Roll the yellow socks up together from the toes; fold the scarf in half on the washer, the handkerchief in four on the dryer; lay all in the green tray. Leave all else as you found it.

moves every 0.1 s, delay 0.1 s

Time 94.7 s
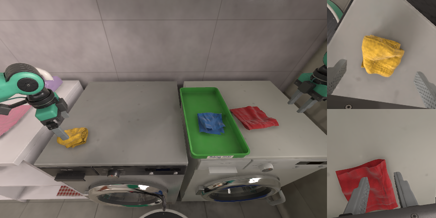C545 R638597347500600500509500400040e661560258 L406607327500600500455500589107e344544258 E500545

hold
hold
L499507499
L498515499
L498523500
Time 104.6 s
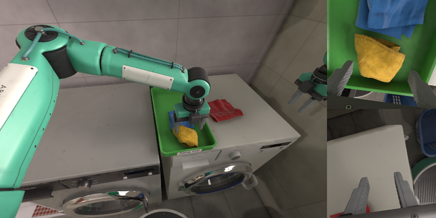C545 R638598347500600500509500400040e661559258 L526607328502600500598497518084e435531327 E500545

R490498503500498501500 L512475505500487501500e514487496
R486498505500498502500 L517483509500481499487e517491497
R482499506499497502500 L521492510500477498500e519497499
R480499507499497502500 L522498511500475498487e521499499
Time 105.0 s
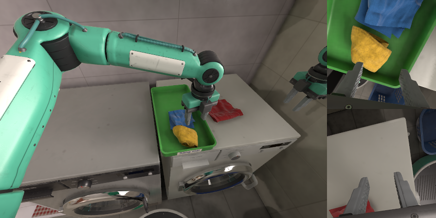C545 R632597349498600499512499401040e659560262 L534599332503600501590497543058e441526326 E500545

R480500507500497503500 L523501512500474497500e522501499
R480502507500497503500 L524502512500474497495e522503499
R480504507499497502500 L524503511499474497500e523505499
R480505508499497502500 L524505512499474497500e522504498
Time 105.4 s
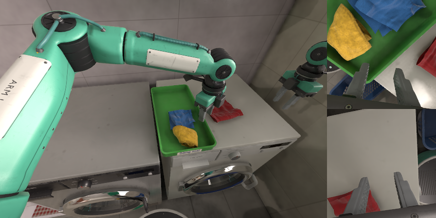C545 R623599353494600498517499401040e657561267 L545600338506600501565495575040e451527325 E500545

R479506508500496503500 L524506512499473496500
R480507507500496503500 L524507511499473496500
R480509507500497502500 L523509511499474497500
R480510507500497502500 L523510512499474497500
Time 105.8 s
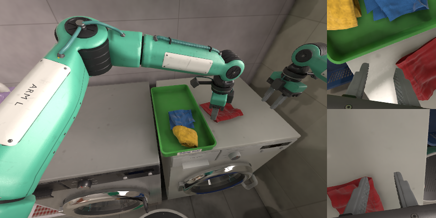C545 R615603356490599497523499403040e655562273 L556604344510599503529494595040e461530325 E500545

R480512507500497503500 L524512512498474496500e525510496
R480513507500497503500 L523513512498474496500
R481514507500497502500 L523513511498475496500
R482514506500497502500 L520513509498477497500
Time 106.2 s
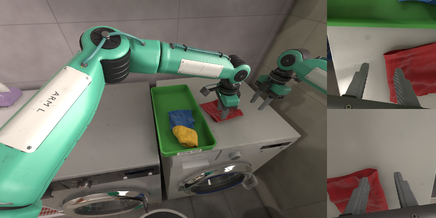C545 R606609360486599496527500404040e652565278 L566610349514599504489497599040e471535323 E500545

R486511505500498502500 L515510507498483497500
R491506502 L510506504499489498500
R495502500500499500500 L504502502500494499500
hold
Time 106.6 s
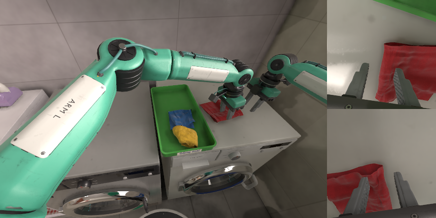C545 R602613361485599495529500404040e651567280 L571613352516599505470500595040e476538322 E500545

hold
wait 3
R500498499
hold
hold
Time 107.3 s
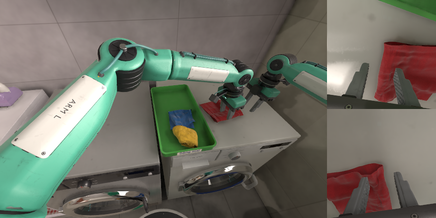C545 R602613362485599495530500405040e651567280 L571613352516599505470500595040e476538322 E500545

hold
R496505498500500501500 L498506500500500499500
R493513497500500502500 L497513501
R491520496500500502500 L496520502500500498500e501512503
R490524496499500502500 L496524503501500498500e499514503
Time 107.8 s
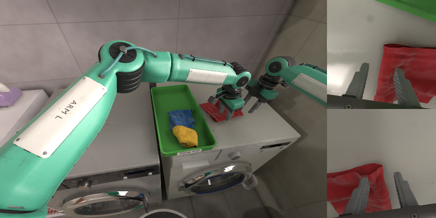C545 R600617361483598495530500404040e651569280 L571617353517598505470500596040e475541323 E500545

R493522497 L497522502e501515502
R496518498 L498518500500500499500e503513501
R498513498 L499512499
R499508499501500500487 L499508499500500500486
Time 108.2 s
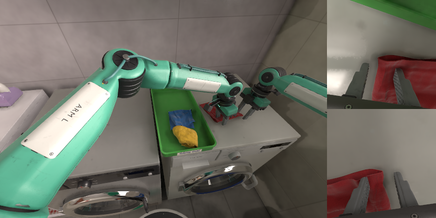C545 R598626360481598494530500404040e651572280 L570627354519598505470500596040e475545323 E500545

R499503502 L498505502
R498503505499500500486 L498504504500500500485
R497503507 L497504507
R497503507499501500493 L497505507499500500494
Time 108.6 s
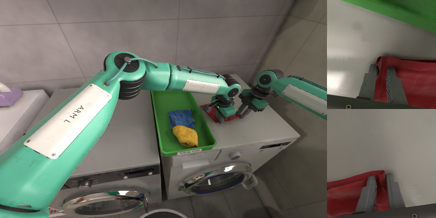C545 R598627362481598495530501405013e650572282 L570628356519598506470499596013e476547324 E500545

R498503507500501500493e495499509 L497504508499500500494
R498503507 L497504507
L497504504
L497505501500500500495
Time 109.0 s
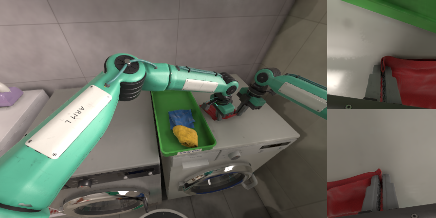C545 R597627365481598495529501404005e649572285 L569627359519598506471500596004e476548324 E500545

R500504500 L498505500
hold
hold
R499498503 L497499502
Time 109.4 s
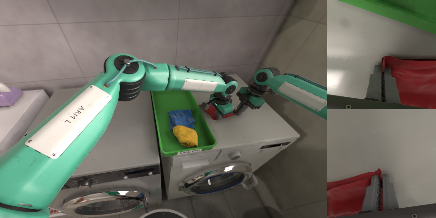C545 R597627365481598495529501404005e648572285 L569627359519598506471500596002e475548325 E500545

R498491506 L496492506
R496478510500500499495 L495479511
R494466513 L494466513e500486498
R492460514 L492460514
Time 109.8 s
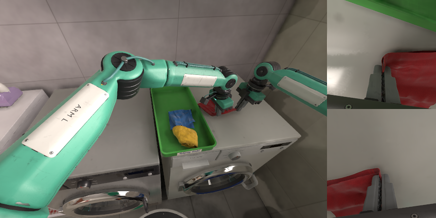C545 R595619369481598494529500404002e646569288 L567619363519598505471500596002e474544323 E500545

R492457515 L491458515
R490455516 L489456515
R487454516e484482522 L487455516e497483497
R485453515e483480521 L485454515e498481496
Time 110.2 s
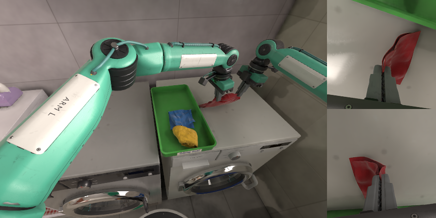C545 R591600377481598494529500404002e640563296 L563600370519598505470500596002e471536323 E500545

R484453514501500501500e482481520 L483454514502500501500e497481496
R479458513504500501500 L478459513504501502500
R472465513507500501500 L472465514506501502500
R464476515508501502500 L464476517507501502500
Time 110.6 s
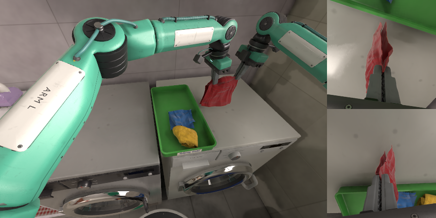C545 R582582383480598500529506405002e633555304 L554582377517598511471494596002e465527322 E500545

R459486517507503502500 L458486519507502502500e469488503
R456493520505503501500 L455494522505503501500e468493504
R455497520504503501500 L455497524504503501500
R455499520503504501500 L454500524503503501500
